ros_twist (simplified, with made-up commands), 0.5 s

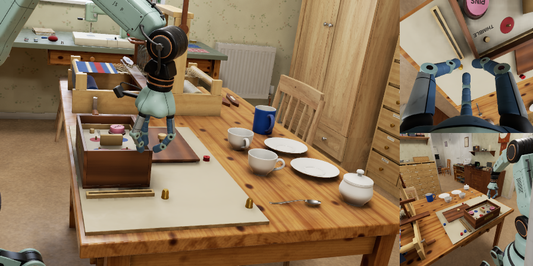R 351 -239 135, -5 14 -99, 90 43 2, 26, tips 0 -21 146, 18 10 145, -18 11 145. Base. Camera -51 -1200 524, 47 83 -31, 88 -45 12

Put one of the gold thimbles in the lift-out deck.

twist: {linear: {x: 0.070, y: -0.079, z: -0.124}, angular: {x: 0.17, y: -0.12, z: -0.02}}
gripper: {position: 0.020}
thumb: {thumb_x: 0.000, thumb_y: -0.001, thumb_z: 0.001}
index: {index_x: -0.002, index_y: -0.001, index_z: 0.000}
middle: {middle_x: 0.001, middle_y: -0.001, middle_z: 0.000}
cmd_vel: {linear: {x: 0.000, y: 0.000}, angular: {z: 0.000}}
